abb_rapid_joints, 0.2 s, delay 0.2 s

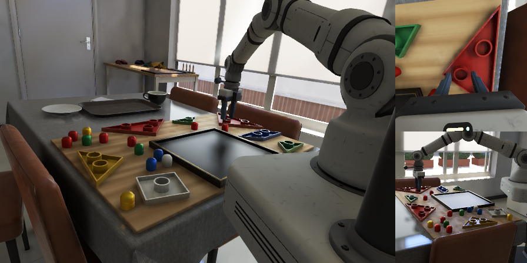R joints 8 66 57 0 58 -33, 766 -95 47, 0 1 -100, 42 -91 -1, 47. Torso joints 484. Camera -200 398 321, 89 -33 -32, -32 -94 9
MoveAbsJ [7.7,65.5,56.7,0.3,57.9,-32.8], vmax, fine, tool0;
g_MoveTo 47.4;
Set_torso [484.2];

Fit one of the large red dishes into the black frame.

MoveAbsJ [7.7,66.3,56.5,0.4,57.3,-32.8], vmax, fine, tool0;
